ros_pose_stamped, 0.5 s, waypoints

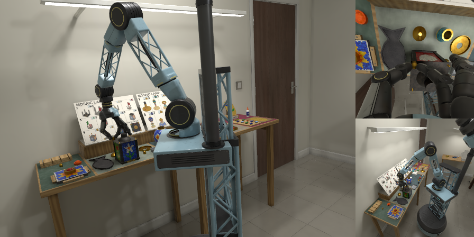R 494 -271 154, -3 -2 -100, -80 -60 4, 9, tips 0 -18 175, 30 94 176, 0 14 177, -30 95 176. Base. Camera 20 1085 502, 5 -98 -20, -100 -4 -9
pose: {position: {x: 0.4936, y: -0.2710, z: 0.1542}, orientation: {x: 0.895, y: -0.446, z: -0.008, w: 0.017}}
gripper: {position: 0.0094}
thumb: {thumb_x: 0.0000, thumb_y: -0.0184, thumb_z: 0.1750}
index: {index_x: 0.0303, index_y: 0.0942, index_z: 0.1763}
middle: {middle_x: 0.0000, middle_y: 0.0143, middle_z: 0.1766}
ring: {ring_x: -0.0303, ring_y: 0.0948, ring_z: 0.1761}
base: {forward: 0.0000, left: 0.0000, turn_left: 0.000}

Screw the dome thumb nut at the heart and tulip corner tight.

pose: {position: {x: 0.4937, y: -0.2715, z: 0.1518}, orientation: {x: 0.894, y: -0.447, z: -0.008, w: 0.018}}
gripper: {position: 0.0167}
thumb: {thumb_x: 0.0000, thumb_y: -0.0225, thumb_z: 0.1753}
index: {index_x: 0.0303, index_y: 0.0943, index_z: 0.1763}
middle: {middle_x: 0.0000, middle_y: 0.0173, middle_z: 0.1767}
ring: {ring_x: -0.0303, ring_y: 0.0946, ring_z: 0.1762}
